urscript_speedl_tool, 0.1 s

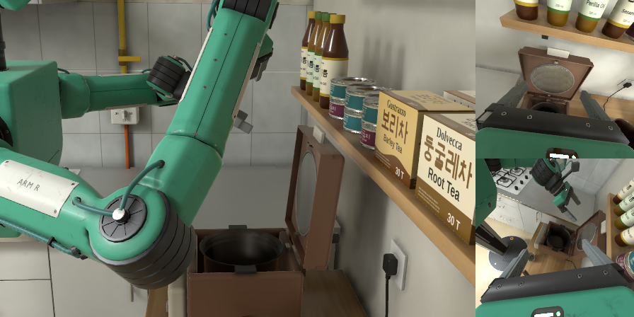R -13 160 972, -14 68 72, 82 -33 47, 110. L 19 288 1252, 86 51 7, 8 0 -100, 110. Camera 788, 0 29 96, 100 -2 0

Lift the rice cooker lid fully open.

halt
